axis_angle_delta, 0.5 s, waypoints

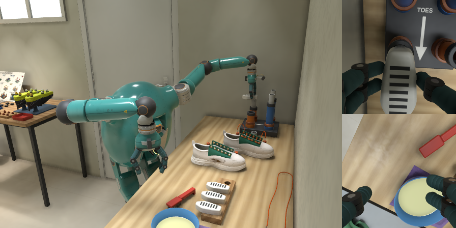R 541 -238 205, 0 1 -100, 39 92 1, 64, tips 0 -41 146, 12 40 147, -12 40 147. L 141 771 218, 5 6 -100, 54 -84 -3, 35, tips 0 27 146, 12 -24 147, -12 -27 147. Base. Camera 1313 -644 710, -79 52 -32, 56 83 -3

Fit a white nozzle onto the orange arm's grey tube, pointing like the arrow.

right position: 0.0 0.0 0.0; gripper: 6.5; thumb: 0.0 0.0 0.0; index: 0.0 0.0 0.0; middle: 0.0 0.0 0.0
left position: 0.0 0.0 0.0; gripper: 5.4; thumb: 0.0 0.9 0.0; index: 0.0 -1.1 0.0; middle: 0.0 -0.9 0.0
base: 0.0 0.0 0.0
